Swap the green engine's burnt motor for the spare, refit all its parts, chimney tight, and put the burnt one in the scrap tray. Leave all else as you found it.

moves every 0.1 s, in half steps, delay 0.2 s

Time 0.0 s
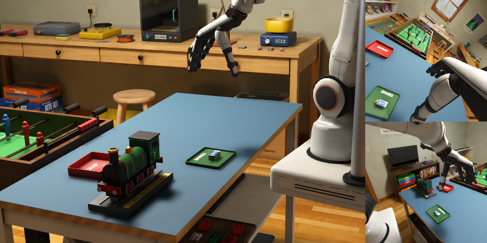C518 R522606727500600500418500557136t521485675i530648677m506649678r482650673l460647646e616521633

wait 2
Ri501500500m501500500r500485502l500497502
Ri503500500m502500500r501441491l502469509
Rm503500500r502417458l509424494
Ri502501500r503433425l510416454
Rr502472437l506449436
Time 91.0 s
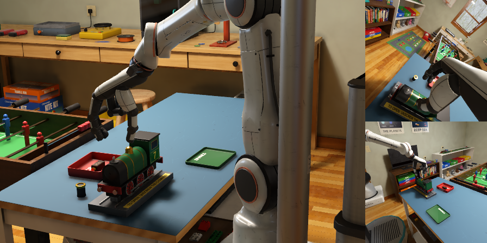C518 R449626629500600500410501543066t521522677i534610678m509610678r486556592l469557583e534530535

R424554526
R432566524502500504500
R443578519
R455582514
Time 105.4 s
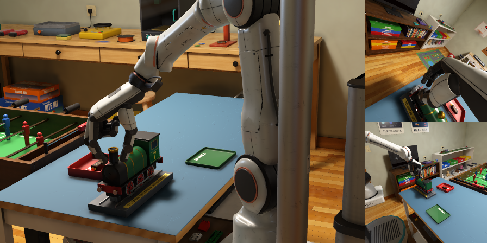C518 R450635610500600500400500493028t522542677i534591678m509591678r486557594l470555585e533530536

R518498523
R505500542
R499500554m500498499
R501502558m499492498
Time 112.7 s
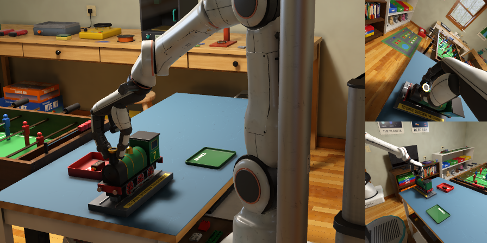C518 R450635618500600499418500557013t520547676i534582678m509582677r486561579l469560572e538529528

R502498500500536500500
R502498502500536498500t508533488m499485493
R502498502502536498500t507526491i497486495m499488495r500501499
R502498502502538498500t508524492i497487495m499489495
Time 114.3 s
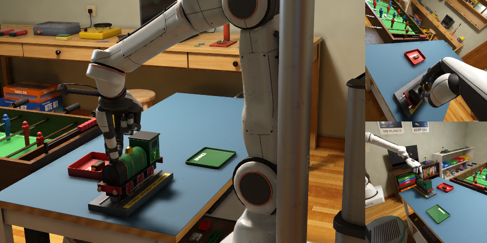C518 R449636617499600501495499600012t517548676i535581678m509582677r486561579l469560572e534530529

Rt516535486i495482493m499484492
Rt512527491i496487495m499488494
R502500502t504509498i499495499m500496499
Rt500499500i500501500m500501500
Rt500499500
Rt501499500i500502500m500502500
Rt501499500i500502500m500503500
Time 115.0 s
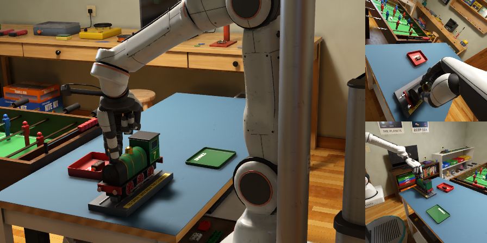C518 R449635617499600501495499600015t516546676i535582678m508583678r486561579l469560572e534530529

Rt502496500i500507500m500507500r500499502l500499502
Rt504490500i500514499m501512500
R500496500t504487500i499515500m501514500r500497508l501497507
R502488500t503492500i499509500r500498505l502496506
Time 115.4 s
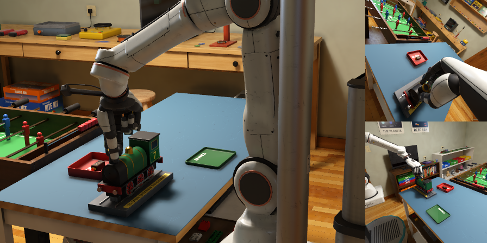C518 R449636617500600501496499600024t517542676i535588678m508588677r486561580l468559573e534530529

R502474498r500498509l501498507
R502450500r500499507l501500505
R504430498r500499506l500501504
R519418482l501500503
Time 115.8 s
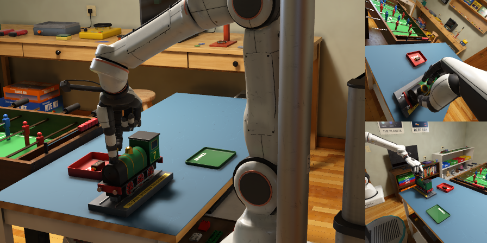C518 R449632617500600501496499600046t521532676i534600678m509600677r486558589l469555581e535530528

R535418467
R546430454
R550446450
R541464460
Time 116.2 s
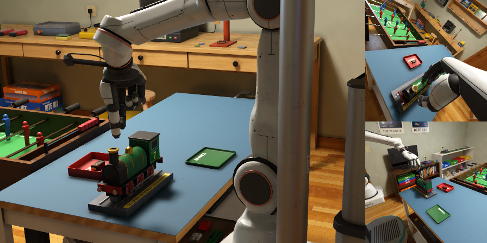C518 R454615613499600501496499600046t521532676i534600678m509600677r486557594l470555585e543530522

R526482476
R511494489
hold
hold
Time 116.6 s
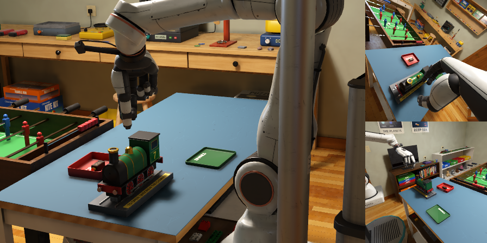C518 R462608605499600501496499600046t521532676i534600678m509600677r486557594l470555585e555531515

hold
hold
hold
hold
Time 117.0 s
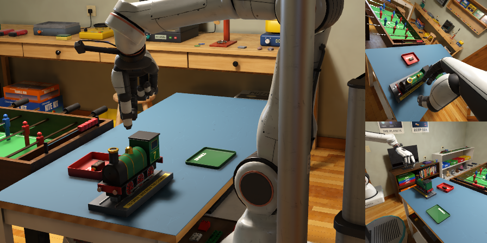C518 R462608605500600501496499600046t521532676i534600678m509600677r486557594l470555585e555531515

hold
hold
hold
hold
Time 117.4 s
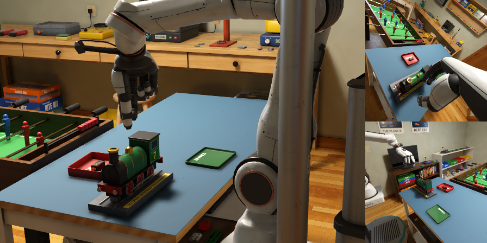C518 R462608605500600500496500600046t521532676i534600678m509600677r486557594l470555585e555531515

hold
hold
hold
hold
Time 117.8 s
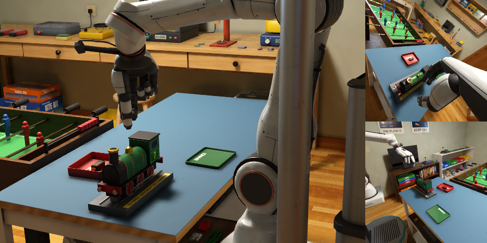C518 R462608605500600500496500600046t521532676i534600678m509600677r486557594l470555585e555531515

done
